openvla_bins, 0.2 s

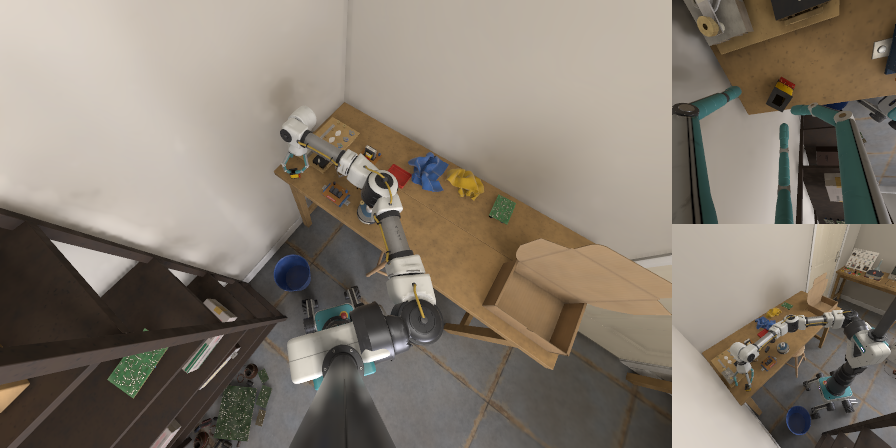R -201 -255 1046, -29 38 88, 14 93 -35, 64, tips 0 -78 200, 16 9 200, -16 10 200. Base. Head -14 69. Camera 962, 0 -36 -93

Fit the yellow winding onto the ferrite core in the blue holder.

128 128 128 128 128 128 87 128 128 128 128 128 128 128 128 128 128 128 128 128 128
